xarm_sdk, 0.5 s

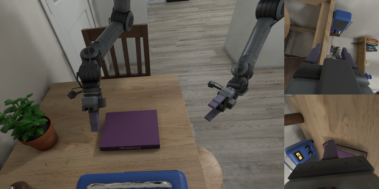R 462 -400 783, 64 0 -77, -77 0 -64, 0. L 394 59 755, 64 -76 0, 0 0 100, 70. Camera 815 -181 1285, -72 -5 -69, 1 100 -8
right.set_servo_cartesian([462.1, -400.2, 783.2, -140.0, 0.1, -90.0])
right.set_gripper_position(0)
left.set_servo_cartesian([393.6, 58.7, 754.8, 90.1, 0.1, 40.1])
left.set_gripper_position(633)

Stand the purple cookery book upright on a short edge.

right.set_servo_cartesian([461.5, -328.8, 763.5, -140.0, -0.2, -90.0])
left.set_servo_cartesian([393.5, 58.6, 754.6, 90.1, 0.1, 40.1])
